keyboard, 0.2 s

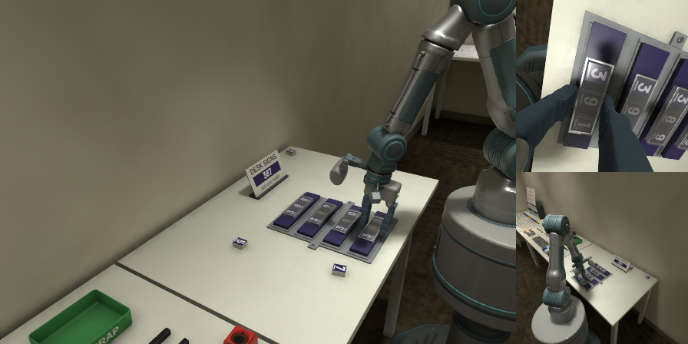R 296 643 978, -8 99 6, -84 -10 54, 39. Base. Camera 678, 0 44 90, 100 1 0

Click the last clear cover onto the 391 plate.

> f1 x3
